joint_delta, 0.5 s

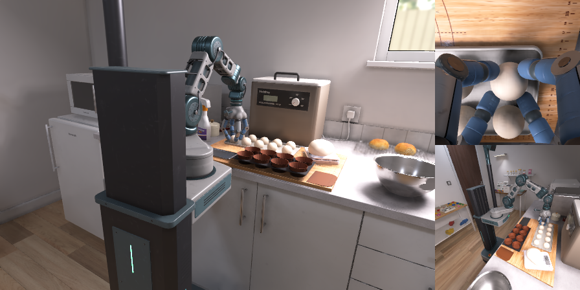R joints -45 50 29 99 0 53 -46, 582 81 900, 0 0 -100, 75 66 0, 36, tips 0 -25 158, 29 0 157, 0 29 158, -27 0 158. Torso joints 582. Base. Camera -632 -446 1281, 85 43 -31, 46 -89 2

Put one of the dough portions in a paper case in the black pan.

R479568398548500553453484t500505498i496500499m500493498r506500498 T499
